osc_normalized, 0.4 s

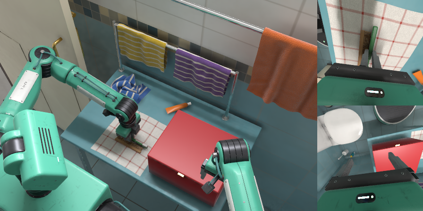R 360 -407 307, 0 0 -100, 0 100 0, 110. L 474 35 26, 0 0 -100, 100 2 0, 11. Base. Camera -87 -480 1328, 48 31 -82, 53 -85 -1

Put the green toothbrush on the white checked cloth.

[0.000, 0.000, 0.000, 0.000, 0.000, 0.000, -1.00, 0.005, 0.002, -0.045, 0.000, 0.000, 0.000, 0.85, 0.000, 0.000, 0.000]
